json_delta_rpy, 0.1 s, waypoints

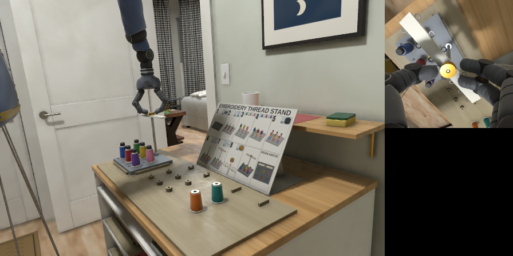R 684 104 237, 0 -1 -100, 89 -45 0, 32, tips 0 -28 158, 15 26 160, -15 26 160. Camera 344 -1099 422, 40 89 -21, 90 -42 -8

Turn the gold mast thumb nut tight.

{"arm": {"position": {"x": 0.2, "y": 0.2, "z": -2.2}, "rotation": {"roll": 0.1, "pitch": 0.1, "yaw": -0.1}, "grip": 0.10, "thumb": {"thumb_x": 0.0, "thumb_y": 13.0, "thumb_z": 0.0}, "index": {"index_x": 0.0, "index_y": -11.0, "index_z": 0.0}, "middle": {"middle_x": 0.0, "middle_y": -11.0, "middle_z": 0.0}}}
